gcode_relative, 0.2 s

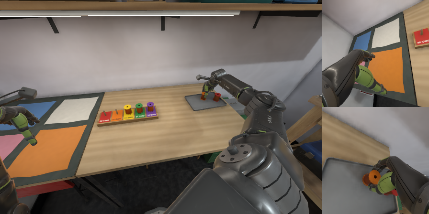R 426 -752 867, 0 -1 -100, 65 -76 1, 35, tips 15 21 125, 24 72 126, 6 71 125, -10 40 66, -21 39 59. L 573 139 1009, 0 0 -100, -100 0 0, 96, tips 15 12 123, 21 -106 124, 4 -106 125, -13 -107 122, -28 -104 102. Base. Head -39 40. Camera 88 -57 1336, 59 -48 -65, -63 -78 0

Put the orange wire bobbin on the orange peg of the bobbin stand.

T1 G91 G1 X0.0 Y0.0 Z0.0 A0.0 B0.0 C0.0 S19.0
T1 M100 (thumb) 0.0 -1.1 0.0
T1 M100 (index) 0.0 -1.4 0.0
T1 M100 (middle) 0.5 -2.1 0.0
